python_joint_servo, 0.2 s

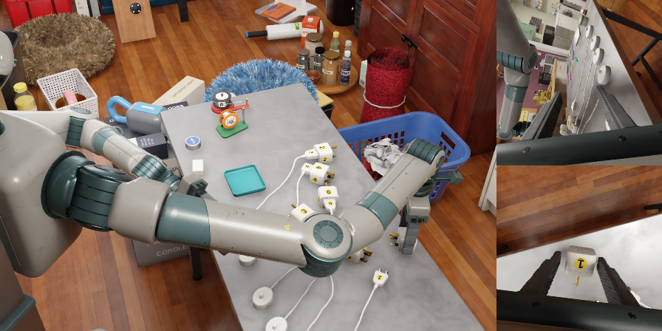R joints 49 69 -37 62 72 -96 -126, 535 -749 26, 0 1 -100, -93 -36 0, 68. L joints 60 -5 -93 110 36 -27 139, 281 -397 112, -20 -94 -27, -33 32 -89, 65. Torso joints 641. Camera -546 -887 1151, 67 35 -65, 45 -89 -2
right.servo_j([0.861, 1.212, -0.652, 1.085, 1.259, -1.673, -2.194])
right.gripper.move(0.068)
left.servo_j([1.048, -0.091, -1.630, 1.915, 0.634, -0.474, 2.419])
left.gripper.move(0.065)
torso.move(0.641)

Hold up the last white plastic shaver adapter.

right.servo_j([0.855, 1.210, -0.652, 1.080, 1.259, -1.664, -2.197])
